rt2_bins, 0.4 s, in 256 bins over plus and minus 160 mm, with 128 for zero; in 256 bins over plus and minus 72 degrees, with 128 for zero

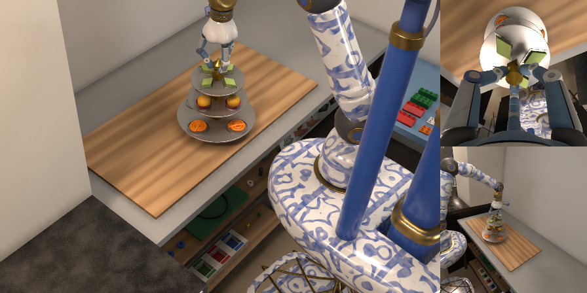R 488 41 226, 0 4 -100, -80 -60 -2, 23, tips 0 -18 145, 18 8 145, -16 11 145. Base. Camera -419 944 1188, 50 -51 -71, -69 -72 4

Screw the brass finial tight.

0 128 128 128 128 128 101 219 128 128 128 128 128 128 128 128 128 128 128 128
